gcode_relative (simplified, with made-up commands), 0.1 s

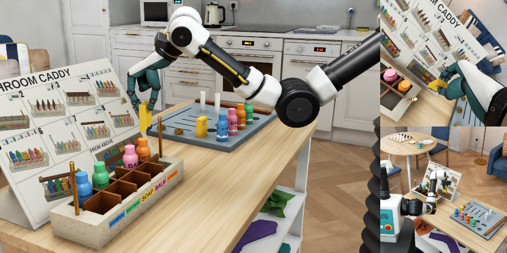R 638 -373 168, 0 1 -100, 90 -44 0, 13, tips 15 31 125, 24 59 126, 6 60 125, -10 43 56, -22 41 51. Base. Camera 642 578 429, -12 -94 -32, -99 13 -1

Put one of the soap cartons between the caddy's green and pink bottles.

G91 G1 X8.5 Y15.5 Z6.4 A-0.1 B-0.2 C-0.8 S0.3
